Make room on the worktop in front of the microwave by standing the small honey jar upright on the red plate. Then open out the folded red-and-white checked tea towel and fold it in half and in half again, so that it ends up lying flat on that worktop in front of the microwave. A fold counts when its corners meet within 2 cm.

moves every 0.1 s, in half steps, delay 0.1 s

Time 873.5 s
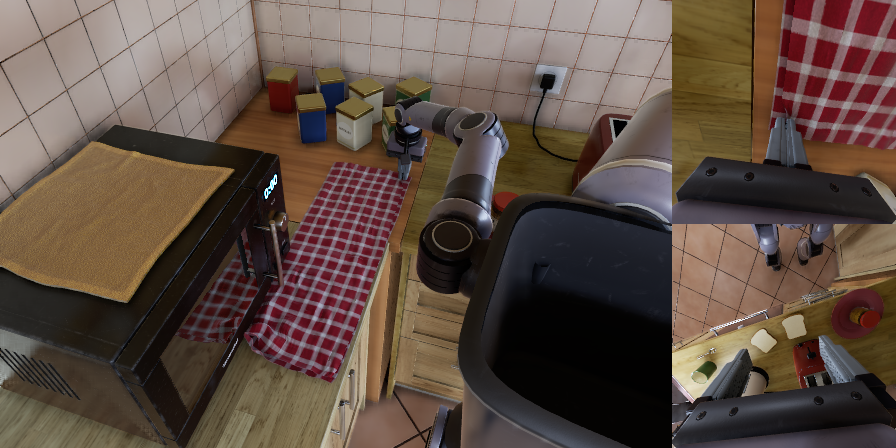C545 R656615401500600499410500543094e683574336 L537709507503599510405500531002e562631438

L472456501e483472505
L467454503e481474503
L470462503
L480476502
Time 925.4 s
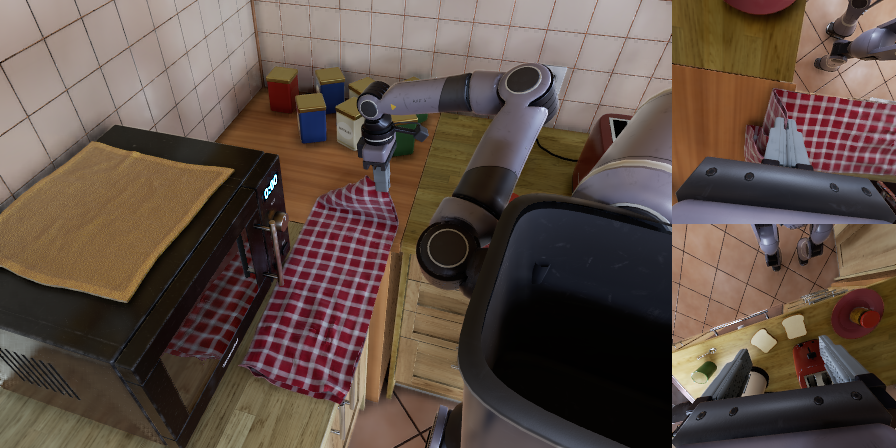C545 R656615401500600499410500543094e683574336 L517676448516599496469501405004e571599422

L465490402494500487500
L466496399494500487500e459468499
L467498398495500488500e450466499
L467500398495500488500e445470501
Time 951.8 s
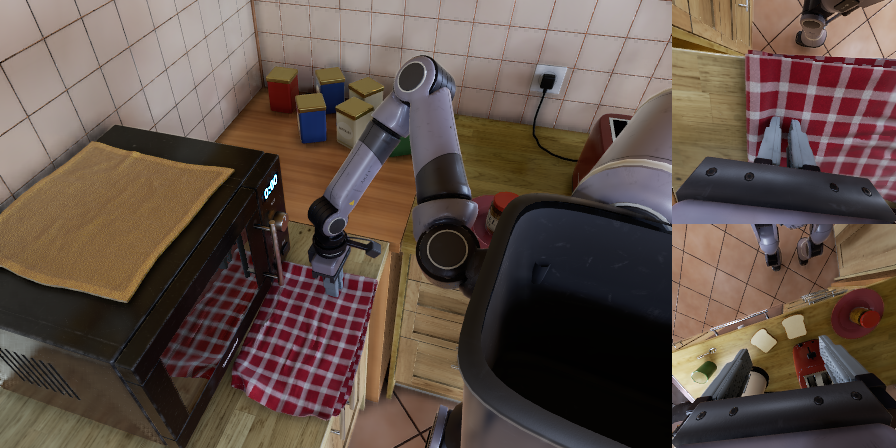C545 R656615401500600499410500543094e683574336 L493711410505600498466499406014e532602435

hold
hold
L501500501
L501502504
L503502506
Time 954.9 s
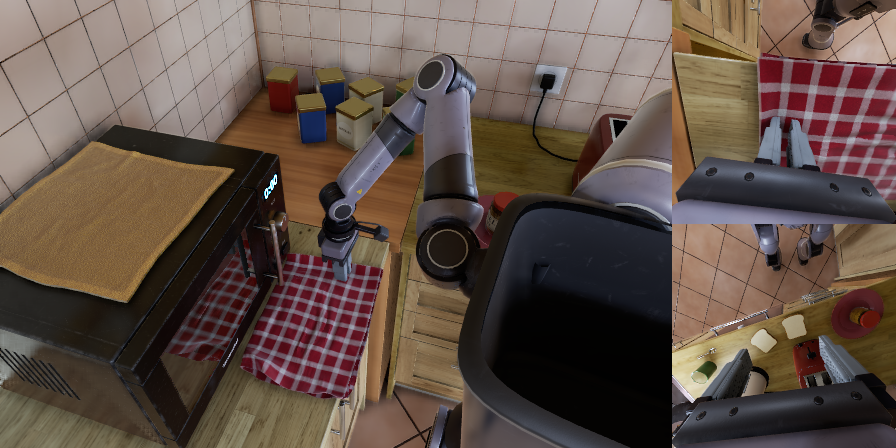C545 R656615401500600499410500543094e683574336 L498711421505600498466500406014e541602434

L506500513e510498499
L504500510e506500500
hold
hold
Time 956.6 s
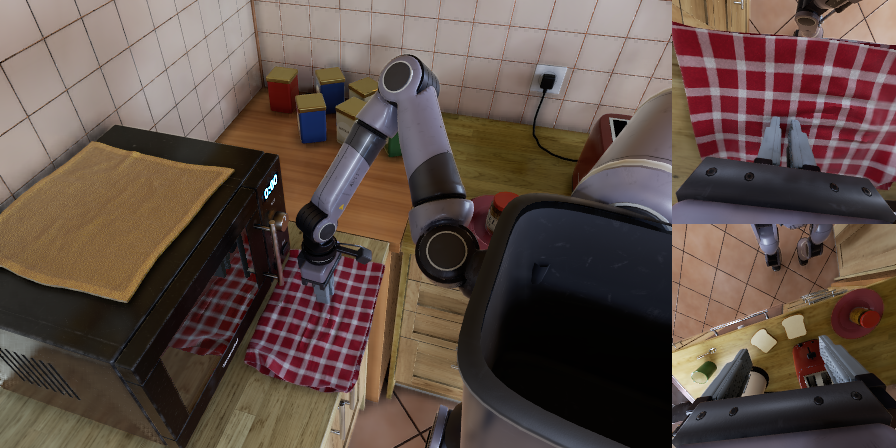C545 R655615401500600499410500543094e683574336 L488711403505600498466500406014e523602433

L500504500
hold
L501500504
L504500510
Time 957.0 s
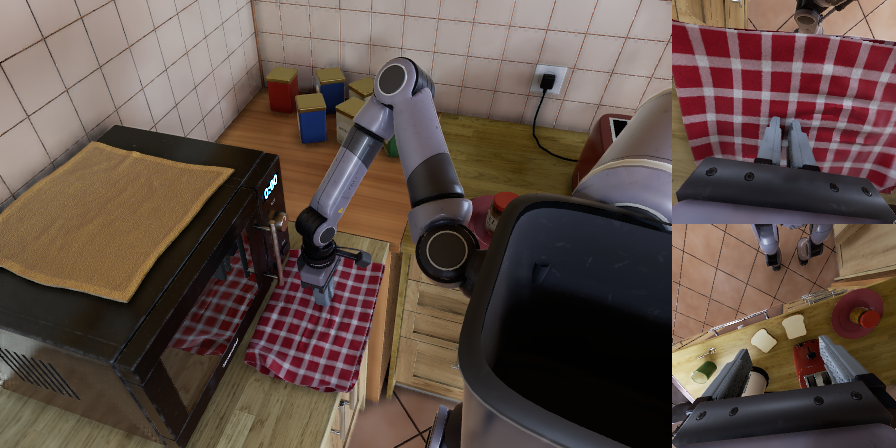C545 R656615401500600499410500543094e683574336 L487711403505600498466500406014e523602433

L505500514e506494497
L505500517
L506500516
L504500510
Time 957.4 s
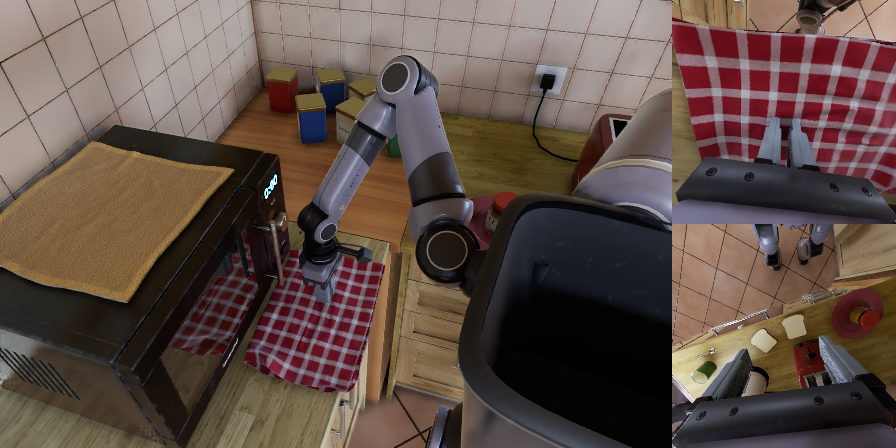C545 R655615401500600499410500543094e683574336 L488711406505600498466500406014e525601433

L501500507
hold
hold
hold
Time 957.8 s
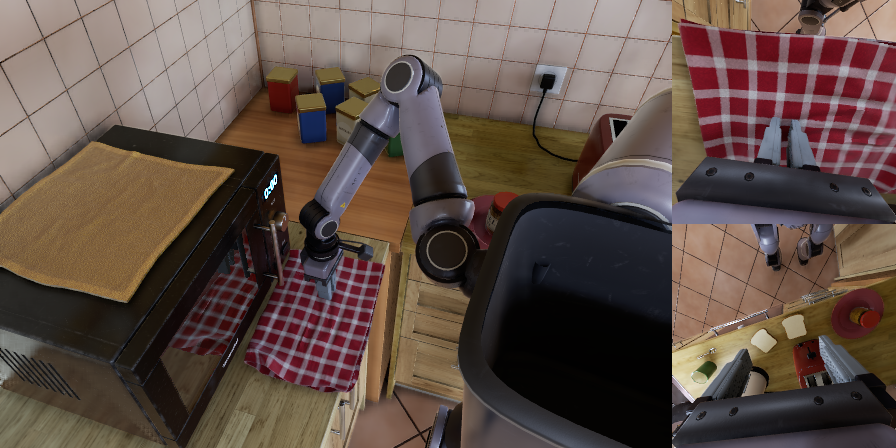C545 R656615401500600499410500543094e683574336 L489712408505600498466500406014e526601433

L500502500
L501502501
L501502504
L502502509
L504502513
L505502514
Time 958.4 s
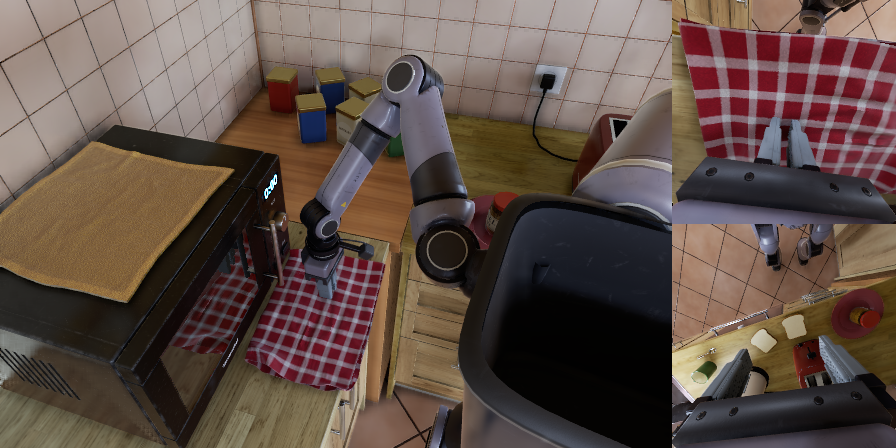C545 R656615401500600499410500543094e683574336 L489712409505600498466500406014e527601434

L505502514
L504502510
L503500506
hold
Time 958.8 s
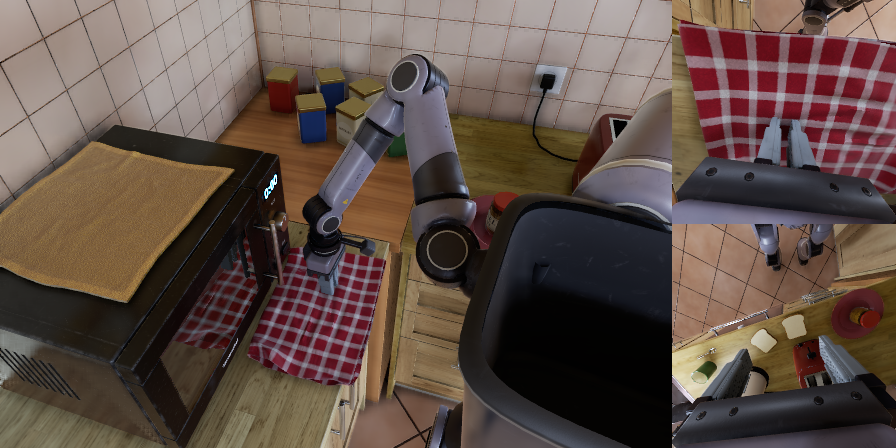C545 R656615401500600499410500543094e683574336 L490712411505600498466500406014e529601434

L500502500
hold
hold
L500494503
L498488510501498501500
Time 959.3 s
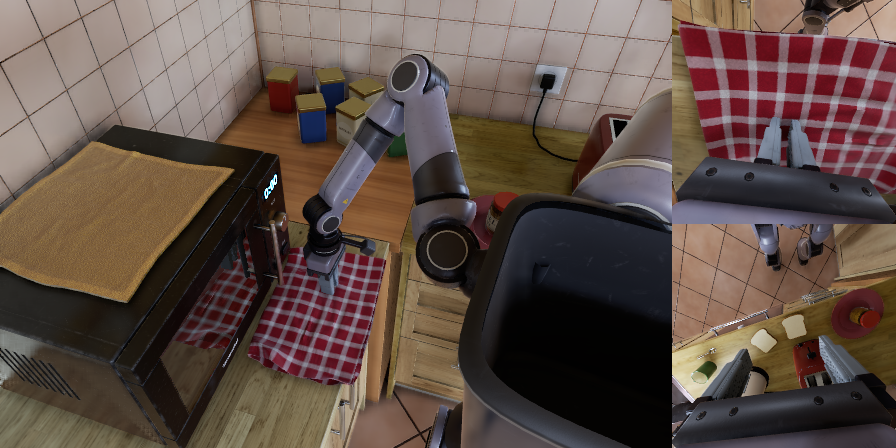C545 R655615401500600499410500543094e683574336 L490711411505600498466500406014e529601434

L496482525501496504500
L494478541501496504500
L492484553503498506500
L490496560503498506500
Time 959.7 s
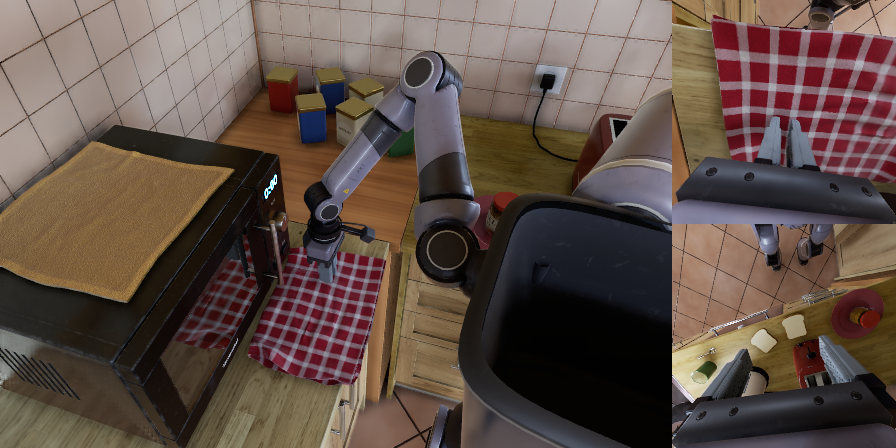C545 R656615401500600499410500543094e683574336 L488707420501600499468500405014e536600434

L493510552
L495516537500498500500
L496516520
L500512508
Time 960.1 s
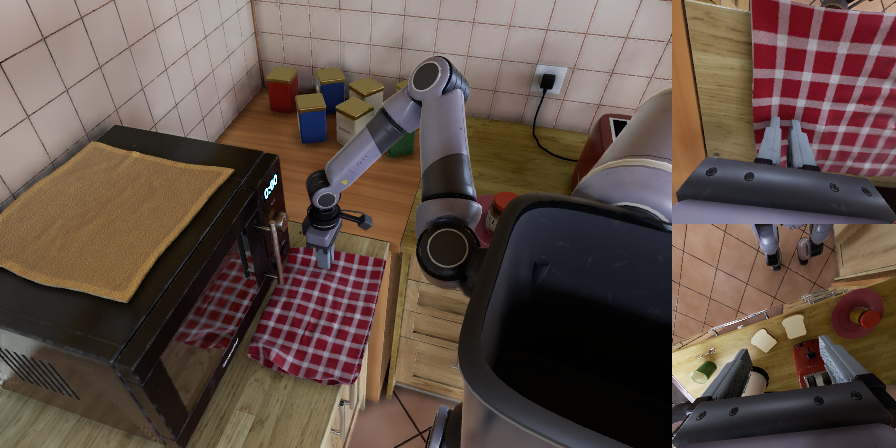C545 R655615401500600499410500543094e683574336 L487710428501600499469500405014e538604436

L501506507
L502502509e501496499
L506500513e503496497
L506500519
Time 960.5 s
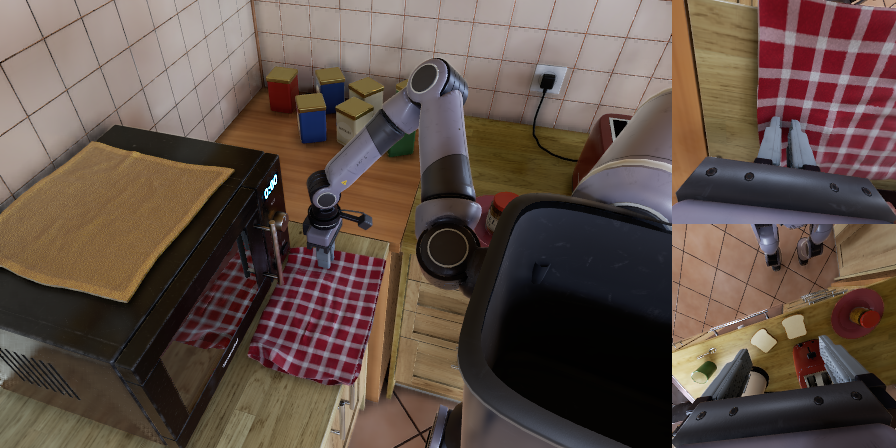C545 R656615401500600499410500543094e683574336 L488711430501600500469500405014e538604436

L506498522
L507500520
L507500520
L507500520
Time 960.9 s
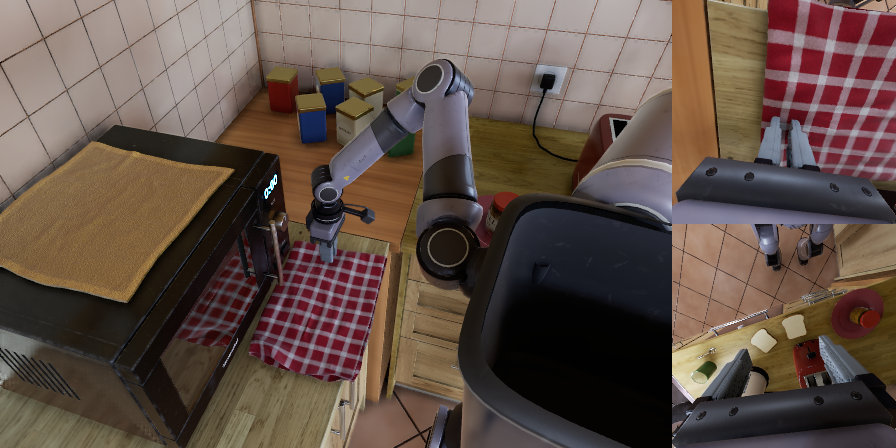C545 R656615401500600499410500543094e683574336 L489711435500600500469500405014e541605436

L506500516
L505500512
L501500507
hold
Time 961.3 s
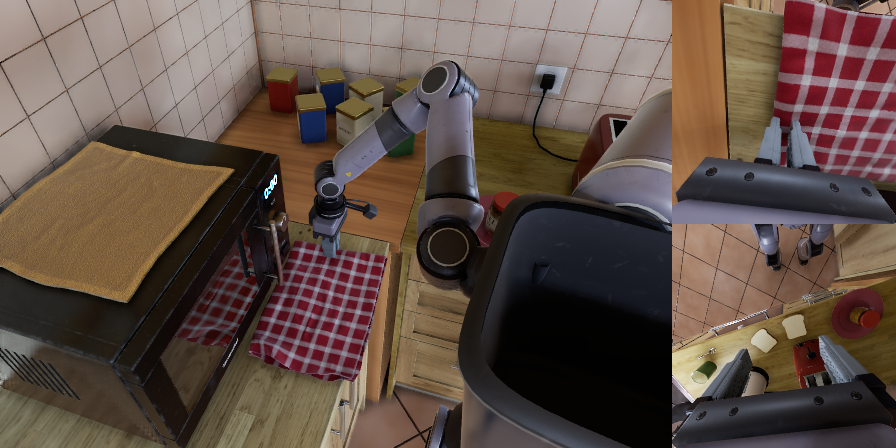C545 R656615401500600499410500543094e683574336 L490711437500600500469500405014e542606436

hold
hold
L500494497
L500486494
L502476482
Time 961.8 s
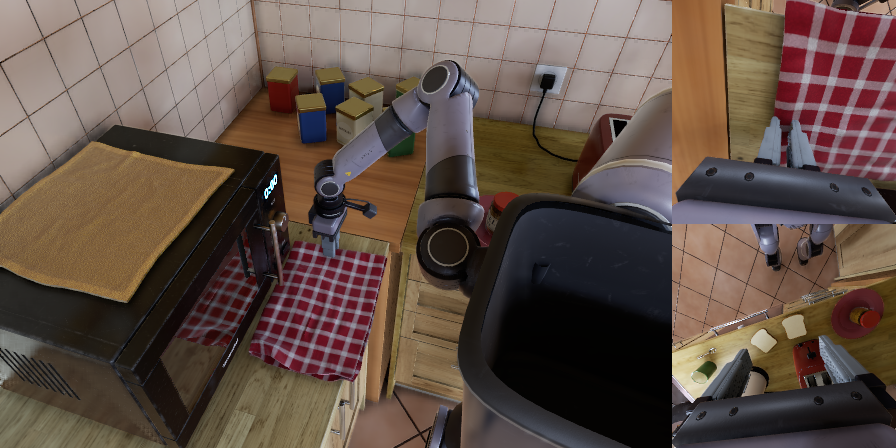C545 R655615401500600499410500543094e683574336 L490709437500600500469500405014e543605436

L503470465500500497530
L500468443499500496500
L497472425499500496500e478464482
L493482412499500496500e463466482
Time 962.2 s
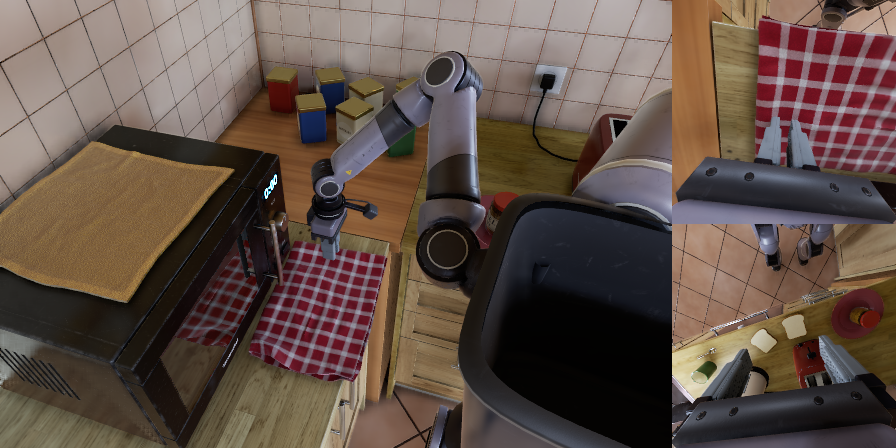C545 R656615401500600499410500543094e683574336 L490703425503600500469501405014e541598432

L489490405497500497500e453476486
L484496401497500497500e441486488
L477500402497500497500e430492488
L468500405
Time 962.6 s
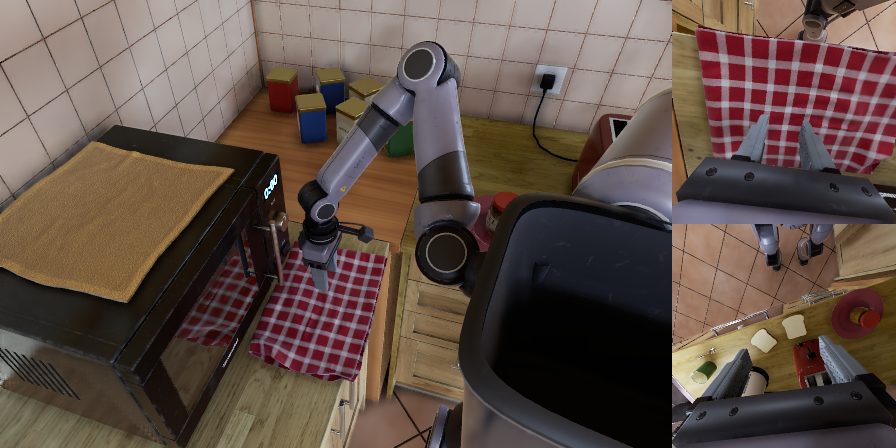C545 R656615401500600499410500543094e683574336 L487701404505600499469501405044e528594429

L461500409500500503500
L452502417502500509500
L443504428502500514500
L436506444506500522500
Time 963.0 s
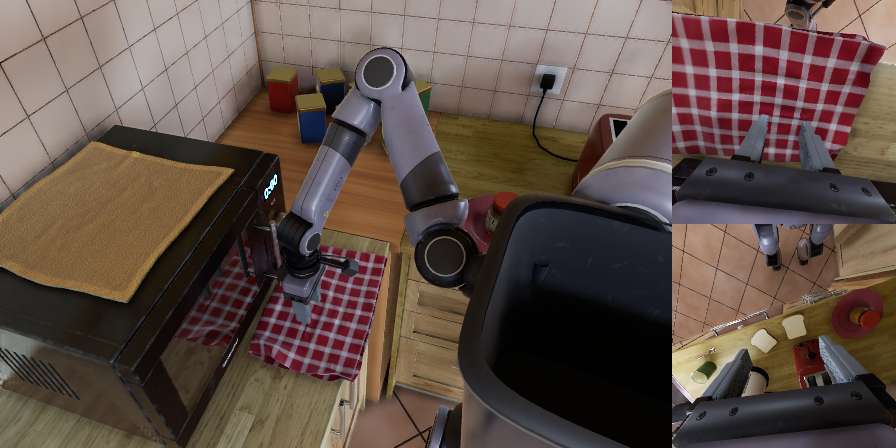C545 R655615401500600499410500543094e683574336 L477702386500600501470501405044e510595425

L431508460508502527500
L433510477510502532500
L441510488508500533500
L458506495506500524500
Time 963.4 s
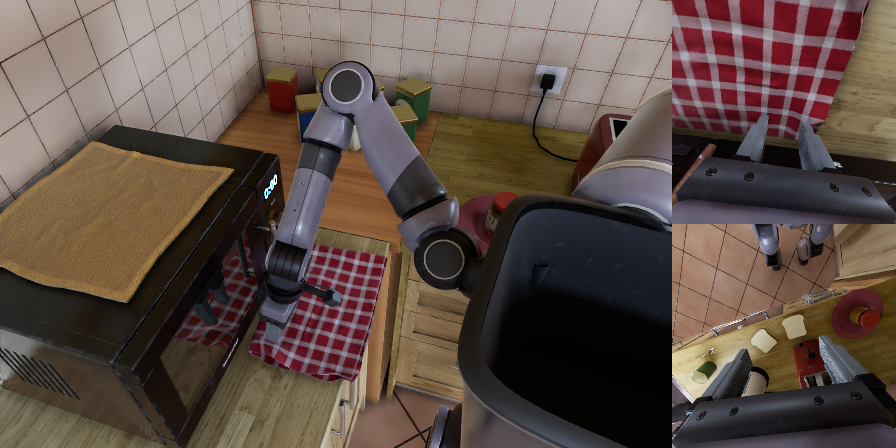C545 R655615401500600499410500543094e683574336 L463704380478597507469500405044e499598420

L475504499503500516500
L486502499502500509500
hold
hold
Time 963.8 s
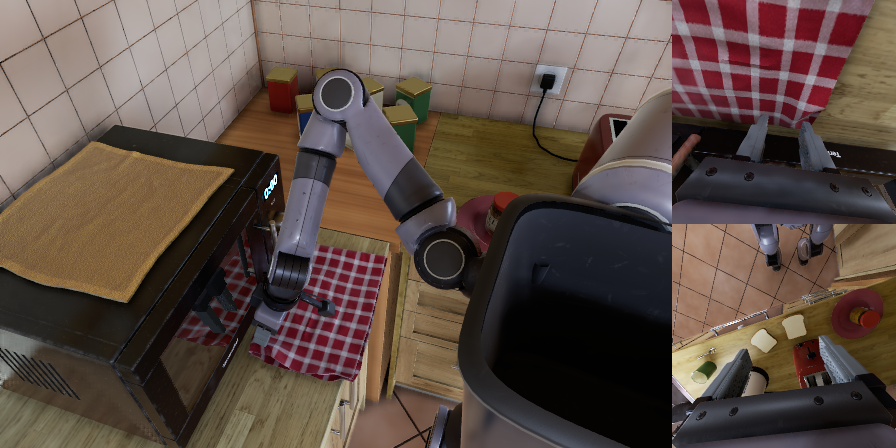C545 R655615401500600499410500543094e683574336 L459704379471595509469500405044e497600420

hold
L500504500
L499510501501500501500
L499518501501500504500
L499524501501500504500
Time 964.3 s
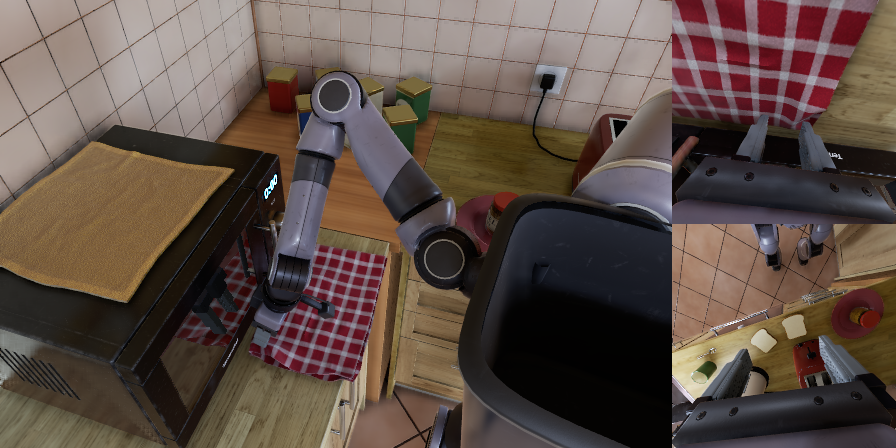C545 R656615401500600499410500543094e683574336 L459707380469595510469500405044e495602420

L499524501
L499520501501500501500
L500514500
L500508500
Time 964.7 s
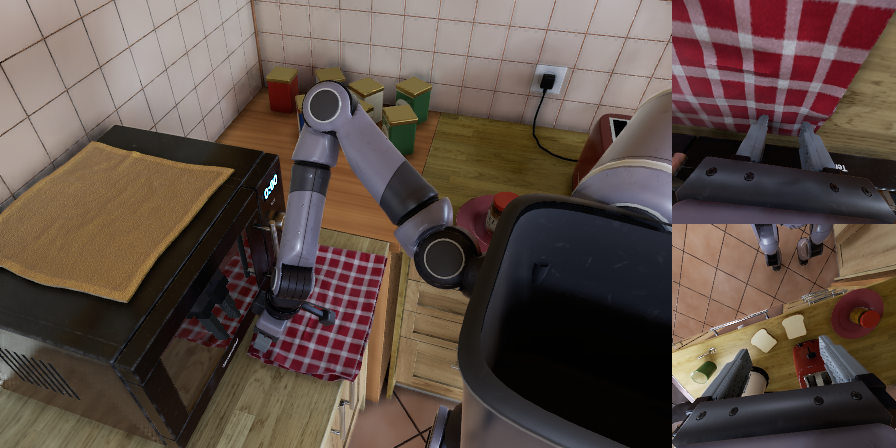C545 R656615401500600499410500543094e683574336 L458711380468594510469500405044e492605420

hold
L499506501500500500500
L496504501
L491504502
L486504505
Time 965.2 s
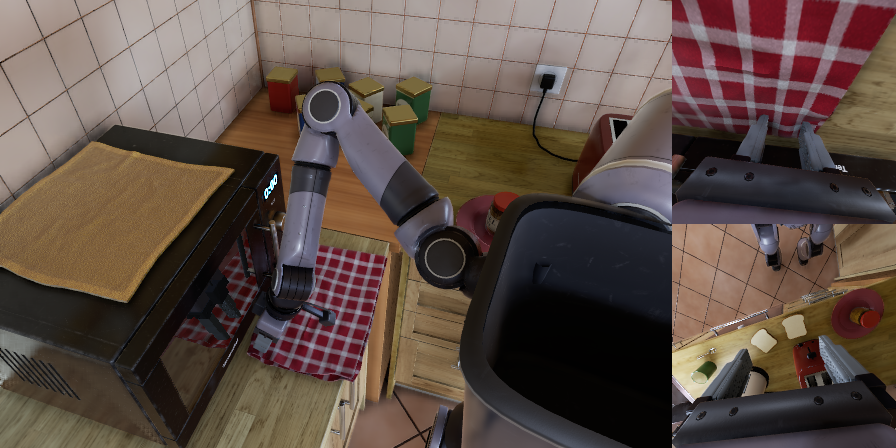C545 R656615401500600499410500543094e683574336 L458711380467594510469500405044e492605420

L483504508
L483504508
L488504505
L493504504
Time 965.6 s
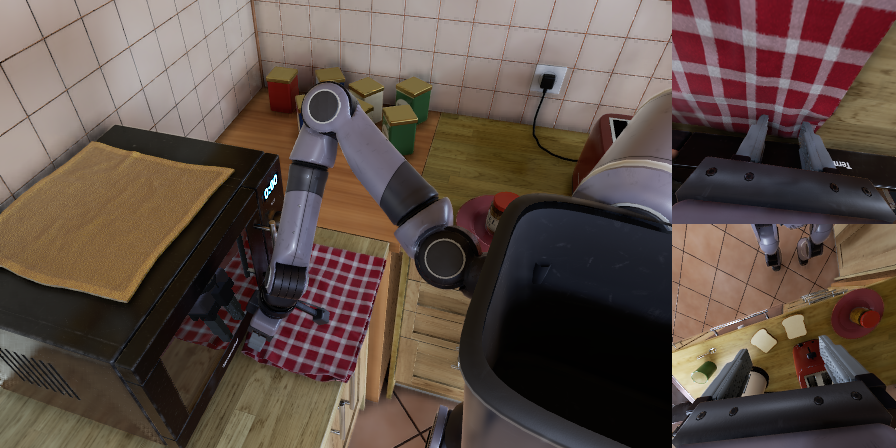C545 R656615401500600499410500543094e683574336 L455711381468594510469499405044e492605420

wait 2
L497504503
hold
L499498501
L500490500
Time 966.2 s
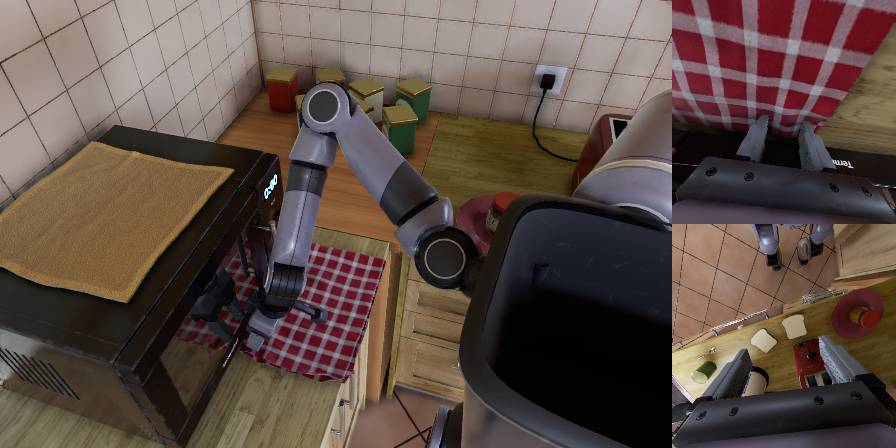C545 R656615401500600499410500543094e683574336 L455710381468594510469500405044e492605420

L509480495497500494500
L522470488496500487500
L539466481494500478500
L554468470490500468500
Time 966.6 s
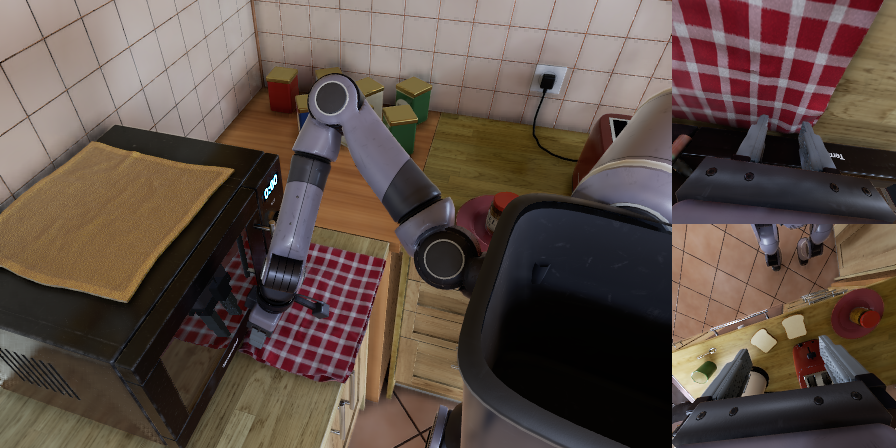C545 R656615401500600499410500543094e683574336 L459705379477597508469500405044e496600420

L567476464488500463500
L577484463485500460500
L584492462484500458500
L587498462487500458500
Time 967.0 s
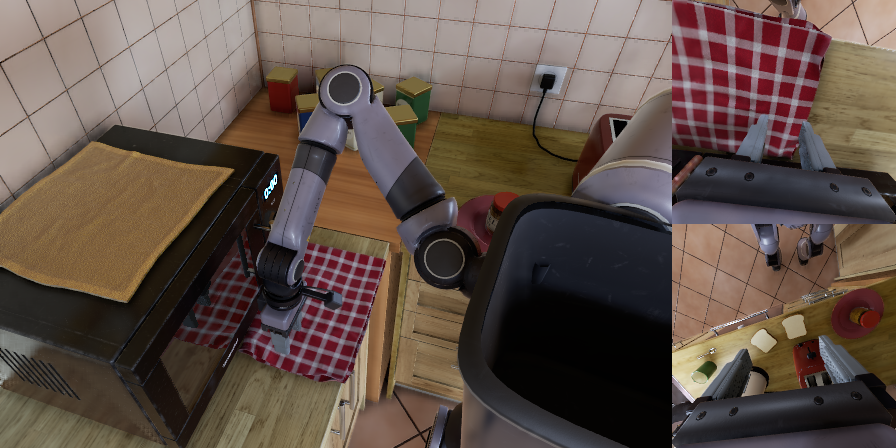C545 R656615401500600499410500543094e683574336 L476701371506600498469500405044e499600421

L580502466488500463500
L568504471489500467500
L551502481493500477500
L530502489495500486500
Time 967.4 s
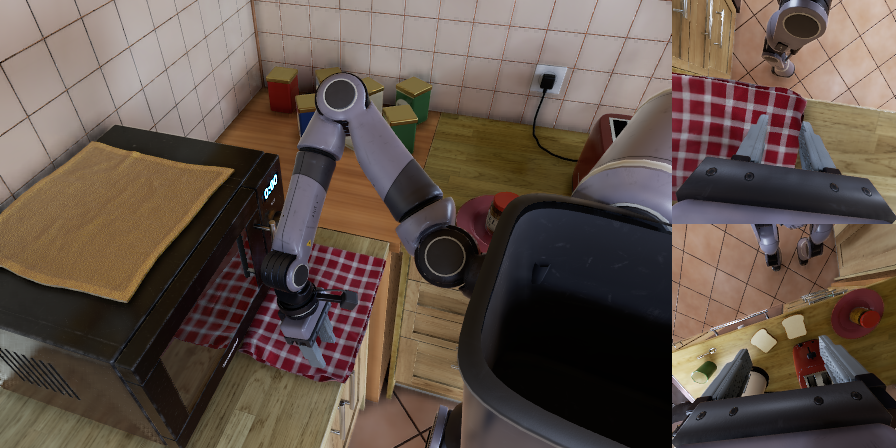C545 R655615401500600499410500543094e683574336 L492701364531595490469500405044e497604423

L513500494
hold
hold
hold
L504504499
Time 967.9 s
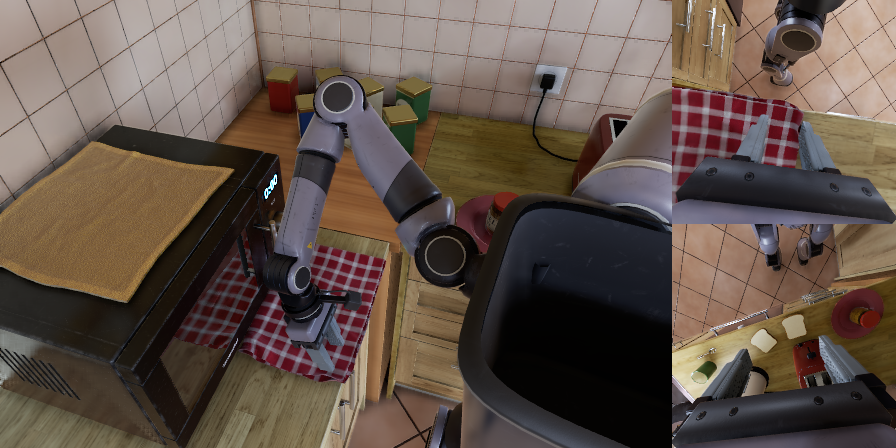C545 R656615401500600499410500543094e683574336 L493701364532594490469500405044e496605423

L510508496
L519514494
L525518491
L522520491
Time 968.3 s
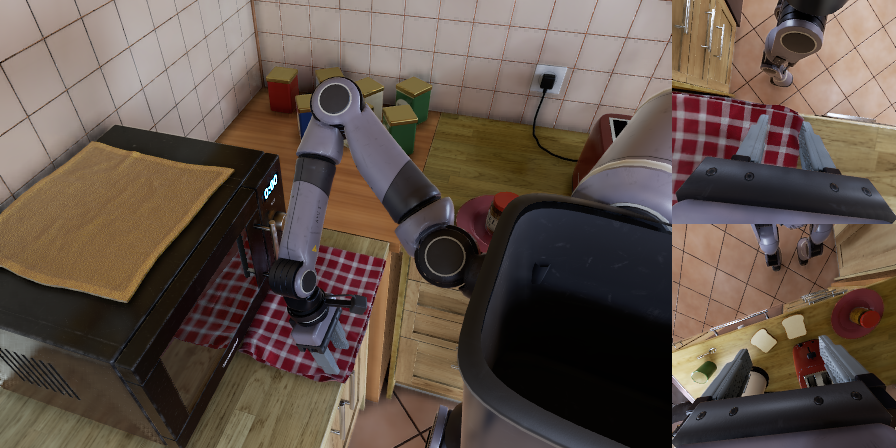C545 R656615401500600499410500543094e683574336 L496703363532594489469500405044e495605422

L517522492
L510522493
L504522496
L500520497
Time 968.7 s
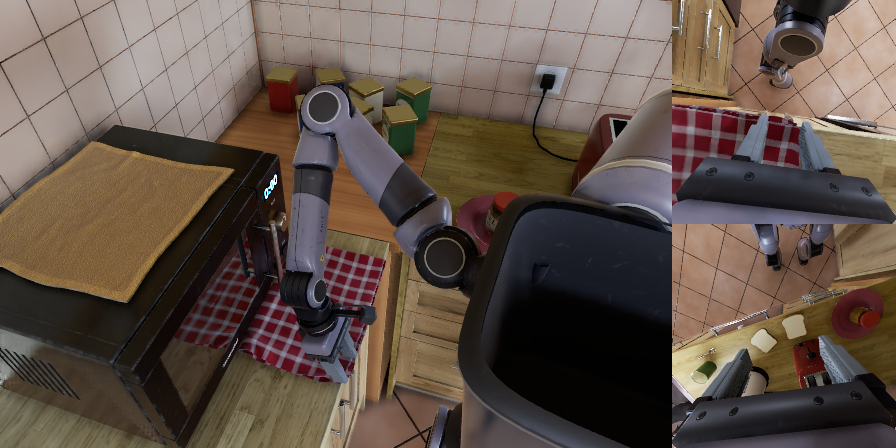C545 R656615401500600499410500543094e683574336 L499708361532594489469500405044e490607419

L500516497
L499512499
hold
L499506499
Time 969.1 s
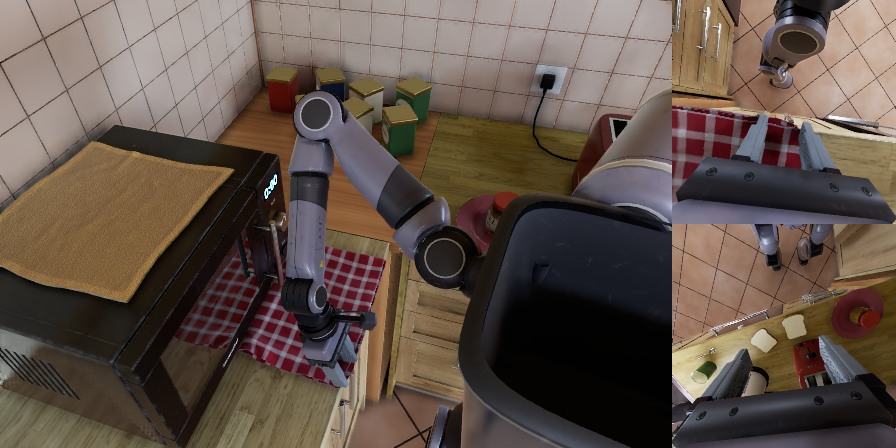C545 R656615401500600499410500543094e683574336 L499710361532594490469501405045e489608418

L500504500
L500498500
L499488501
L496470514
L494458527e547466519
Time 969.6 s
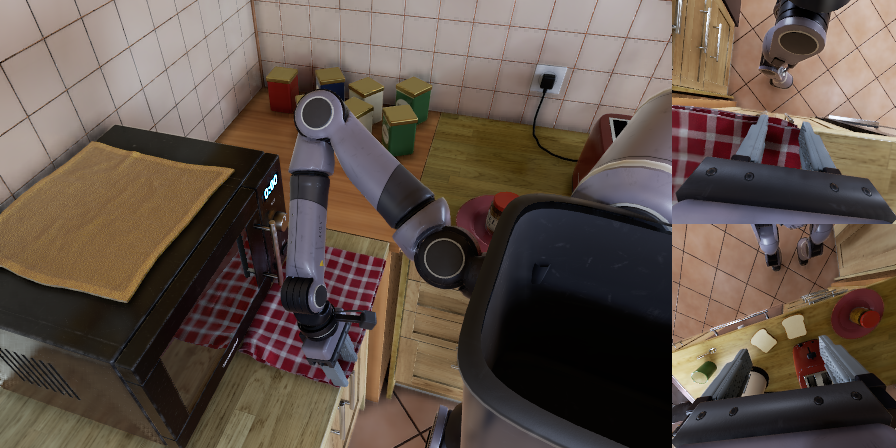C545 R655615401500600499410500543094e683574336 L499708362532594490469500405044e492606420

L493462528
L495474524
L496486514
hold
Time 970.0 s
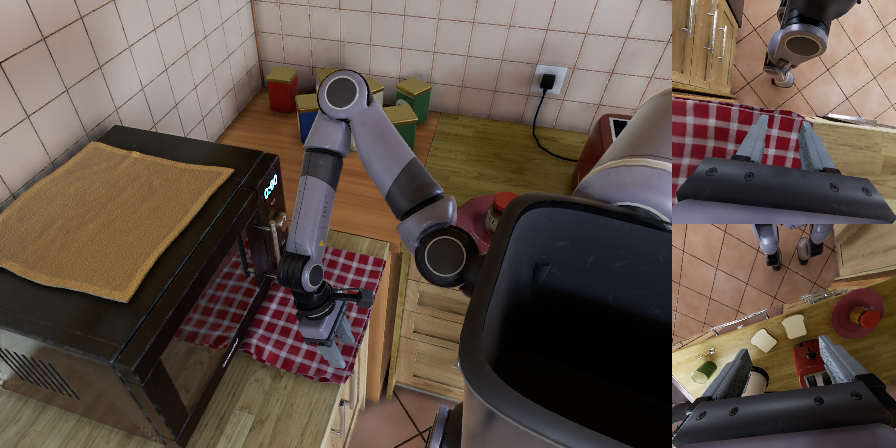C545 R655615401500600499410500543094e683574336 L497701367532594489469500405044e500601423

hold
hold
L499502511500500500469
L500502527
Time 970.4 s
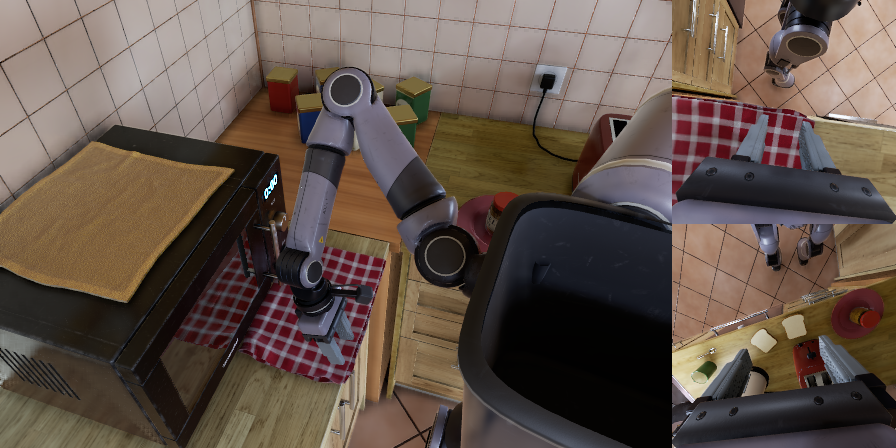C545 R655615401500600499410500543094e683574336 L497701368532594489469500405044e501601424

L502502550501500501500
L503504570503500503500
L508504587503500506500
L513502598502498509500
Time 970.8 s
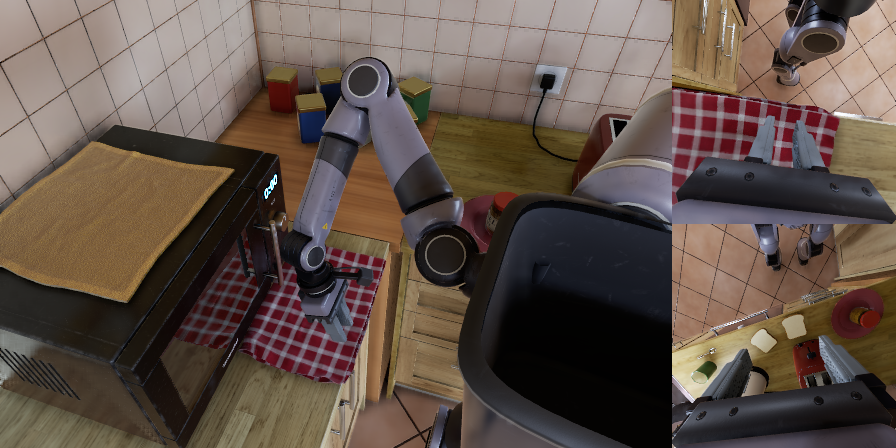C545 R655615401500600499410500543094e683574336 L498702382530595490469500405013e513598428

L521502604505498512500
L527504605509500516500e594472499
L533506602509500522500e600474491
L533508599510500523500
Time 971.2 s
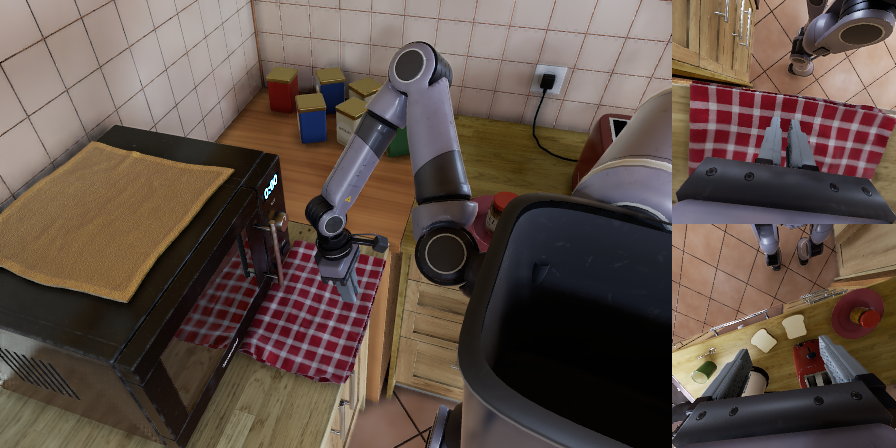C545 R655615401500600499410500543094e683574336 L504703405518598494469499405013e535592428

L532514589510500523500
L528518579509500522500
L521520562506500516500
L516522548505500509500
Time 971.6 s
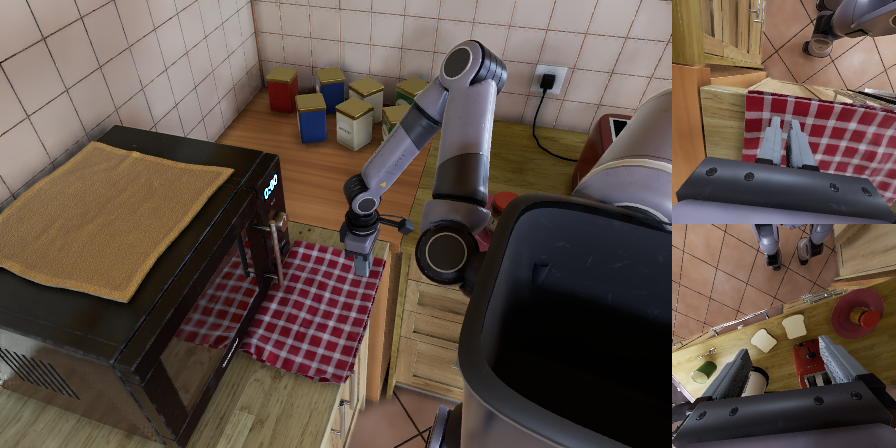C545 R656615401500600499410500543094e683574336 L510707423501600499469499405013e552594428

L514520536
L511514530501500501500
L509508525
L507504523
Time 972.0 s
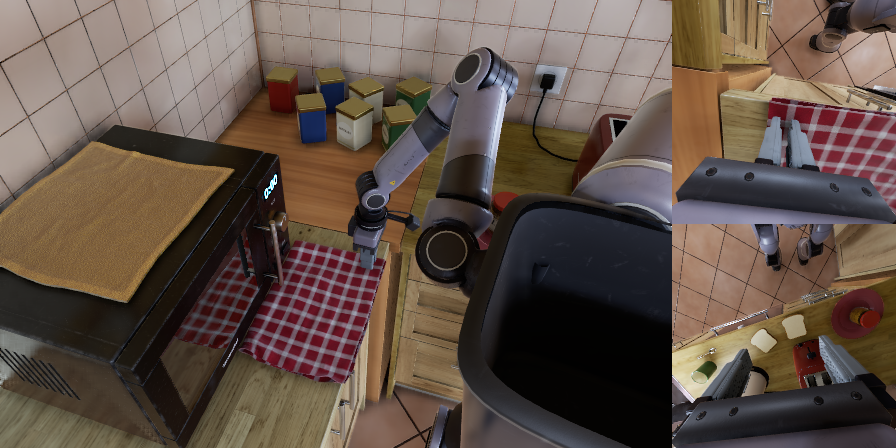C545 R656615401500600499410500543094e683574336 L512710428500600500469499405013e556597429

L507502520e501500499
L506502516
L504502510
L502500509
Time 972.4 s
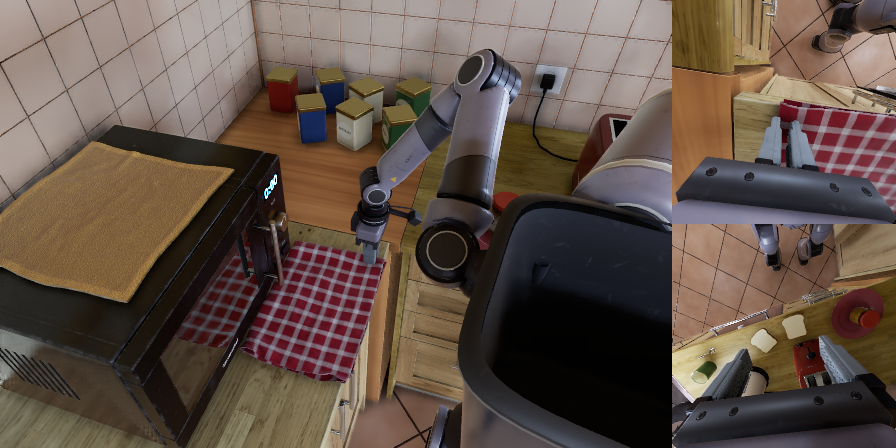C545 R656615401500600499410500543094e683574336 L513711432500600500469500405013e557598429

L501500504
hold
hold
L500494500
L500484500
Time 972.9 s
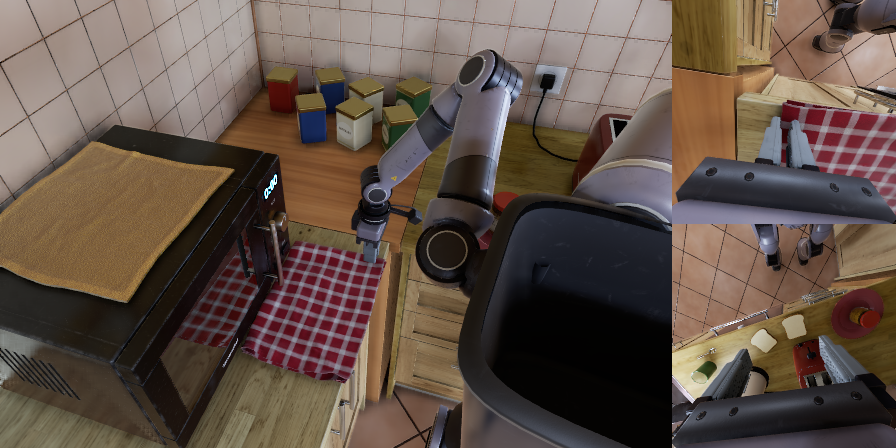C545 R656615401500600499410500543094e683574336 L513710432500600500469500405013e557597428

L500470500
L501454504500500500540
L501438510500498500540
L501426516500498500540
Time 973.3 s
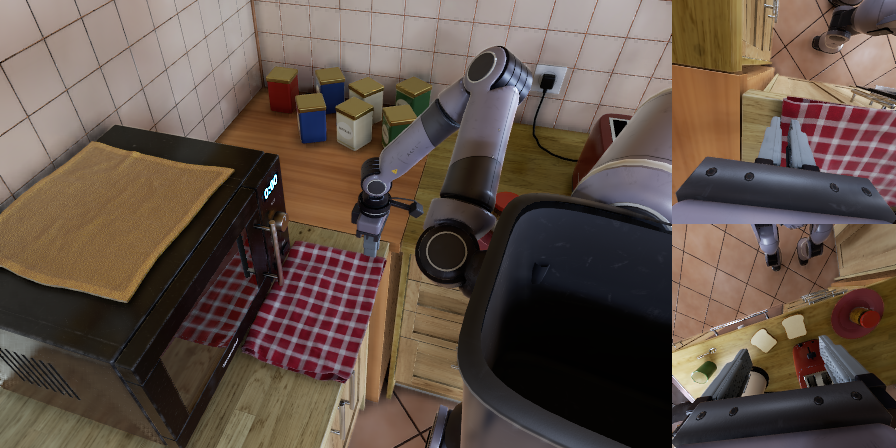C545 R655615401500600499410500543094e683574336 L513702433500600500469500405013e562593423

L502420523500494500540e533474459
L503420527500492500540
L501428526500490500540
L502440523500490500524
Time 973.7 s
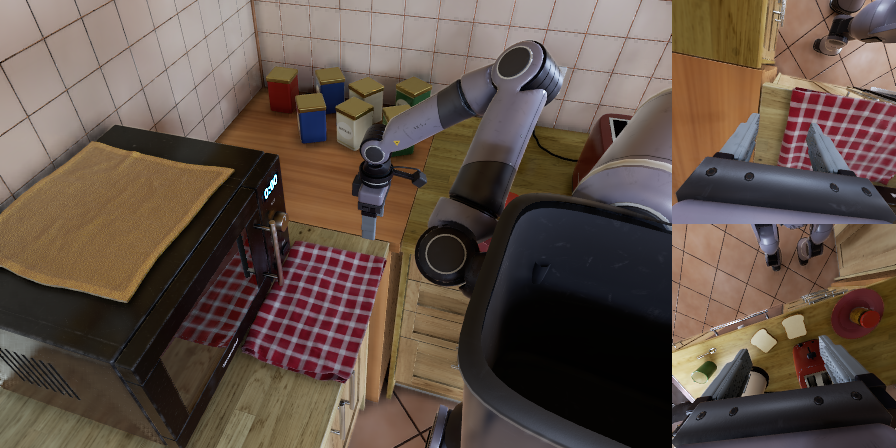C545 R655615401500600499410500543094e683574336 L514685438500600500474500403084e569589415

L500458518500492500500
L501474513500494500500
L500488506
hold
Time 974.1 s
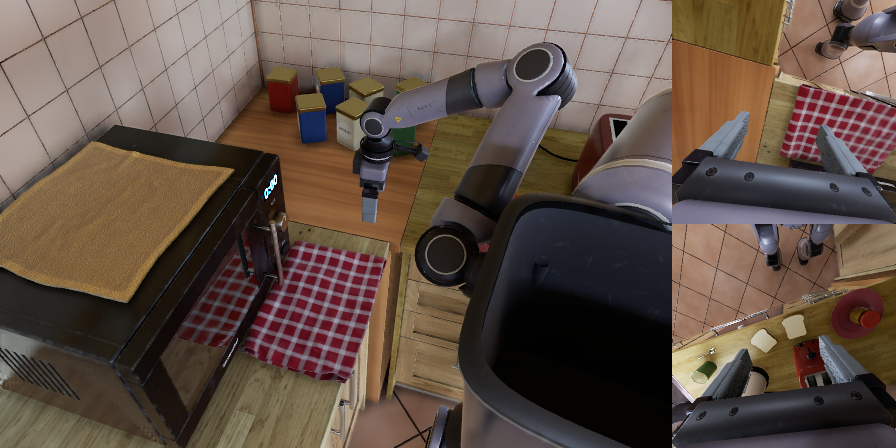C545 R655615401500600499410500543094e683574336 L514677442500600500479500402094e572589413

L500500500
hold
L501502499500500500460
L498508491500502497460
L493516480499502496460e479490503
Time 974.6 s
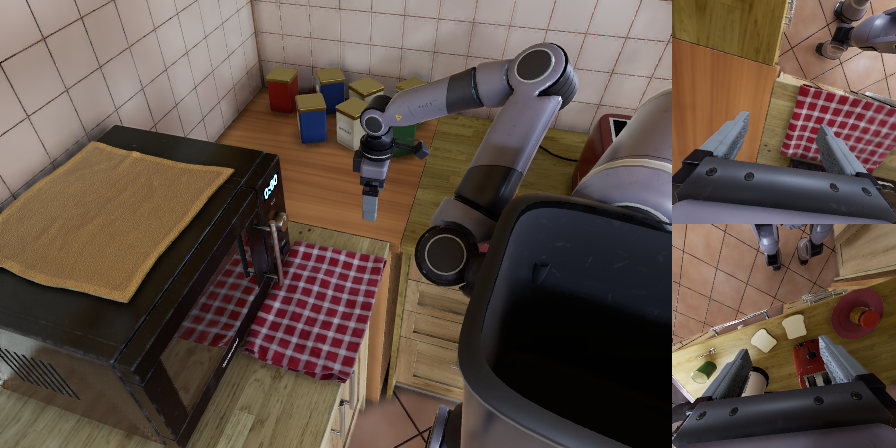C545 R656615401500600499410500543094e683574336 L514677441501600500479500402094e571588413

L486528461498502491500e466486510
L479540444496504490470e449486519
L474550429496506487500e429484523
L472556421497506484500e409488528
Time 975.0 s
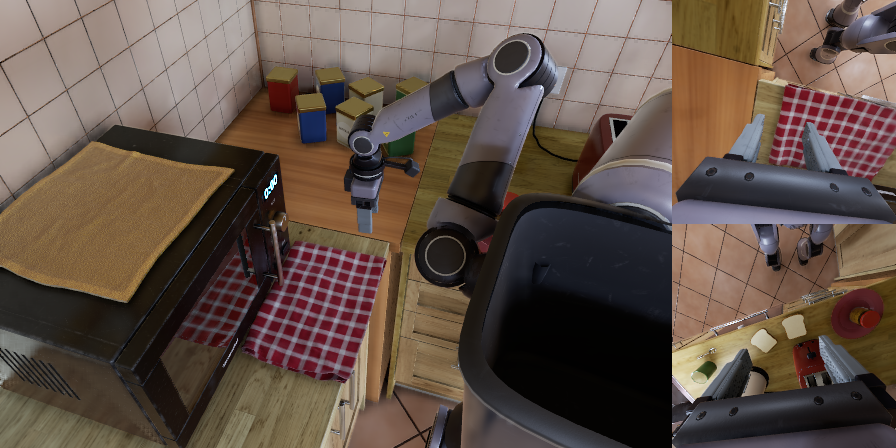C545 R656615401500600499410500543094e683574336 L510686429509600498476500403044e559585417

L472554415495506483500e397494529
L471548411494506484500e390498524
L471538405494504484500e387506515
L473530401494504481500e388512507
